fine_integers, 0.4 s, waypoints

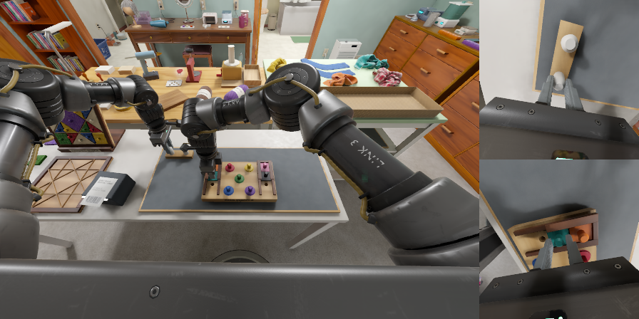R 470 116 75, 0 0 -100, 100 1 0, 26. L 603 332 66, 0 0 -100, -100 -1 0, 22. Base. Head 1 53. Camera 124 1 625, 60 1 -80, 2 -100 0
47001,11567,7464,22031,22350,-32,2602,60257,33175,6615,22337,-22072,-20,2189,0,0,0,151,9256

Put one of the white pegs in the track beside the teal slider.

47016,10567,12464,22029,22344,-5,6602,60257,33175,9115,22262,-22194,-64,1397,-2,0,3,116,9255
